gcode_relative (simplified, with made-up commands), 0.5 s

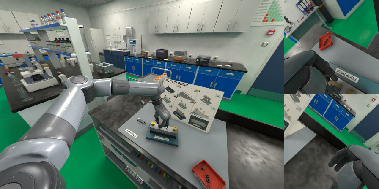R 488 -415 223, 0 1 -100, 97 -22 0, 56, tips 17 11 124, 27 83 125, 6 83 124, -16 83 121. L 553 98 116, 4 6 -100, 39 92 7, 11, tips 17 -30 123, 24 -56 124, 6 -59 125, -13 -42 57. Base. Camera 132 37 583, 78 34 -52, 40 -92 0

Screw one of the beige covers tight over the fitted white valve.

T1 G91 G1 X0.5 Y0.7 Z0.4 A0.0 B0.0 C0.0 S55.7
T2 G91 G1 X-0.3 Y2.2 Z-2.1 A0.2 B0.0 C-29.8 S0.0
